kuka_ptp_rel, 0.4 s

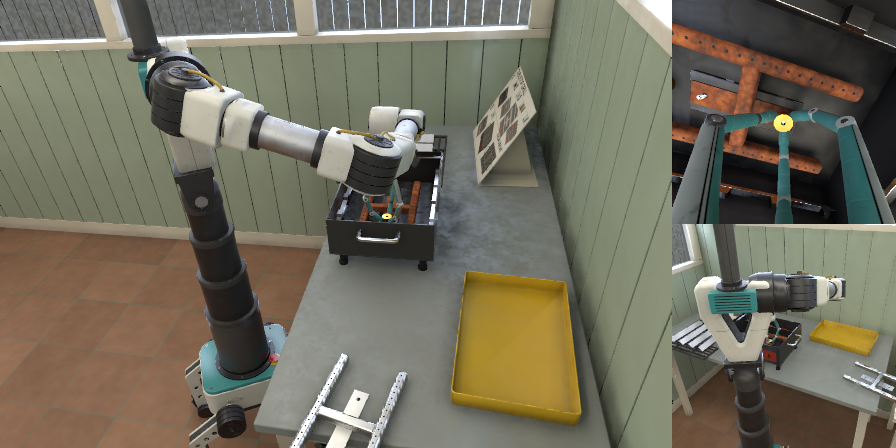R joints 70 34 -89 92 -107 80 11, 487 -75 85, 0 0 -100, -66 -75 0, 21, tips 0 -17 198, 13 9 199, -15 8 199. Torso joints 456. Base. Camera 73 -1204 908, 19 80 -57, 95 -28 -9

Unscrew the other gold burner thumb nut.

PTP_REL {A1 3.23, A2 0.08, A3 -4.54, A4 0.43, A5 2.30, A6 -3.22, A7 -49.42}
GRIP(5.7)
